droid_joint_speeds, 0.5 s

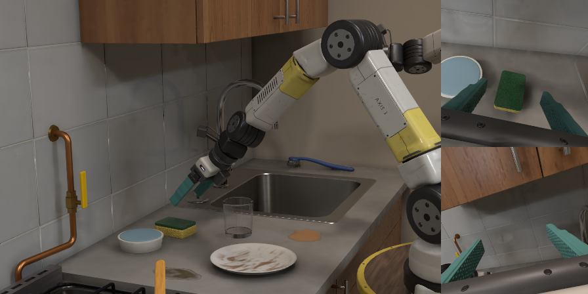R joints 26 -29 -9 137 97 43 65, 484 -275 433, 98 18 -7, 18 -98 -8, 110. L joints -31 33 -19 104 143 -3 40, 749 -5 110, 68 -12 -72, -18 -98 -1, 94. Camera -91 1645 603, 40 -89 -19, -91 -41 -2

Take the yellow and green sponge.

[0.00, 0.00, 0.00, 0.00, 0.00, 0.00, 0.00, 0.00, 0.03, 0.06, 0.03, -0.06, -0.04, 0.00, 0.05, 0.15]
